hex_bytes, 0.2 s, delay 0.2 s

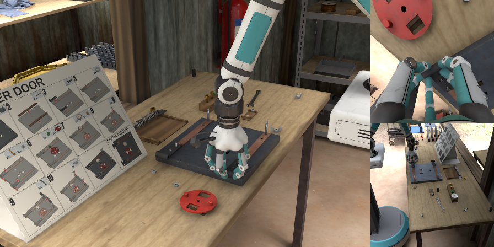R 100 657 1019, 0 100 0, 51 0 86, 28, tips 0 -18 144, 25 -4 145, 20 13 144, -20 13 144, -25 -4 145. Base. Camera 704, -1 44 90, 100 3 0

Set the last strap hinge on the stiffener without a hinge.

7FF80C807800800800EB18007D581A8398418278597FA8277A17F38257C1846827800800800
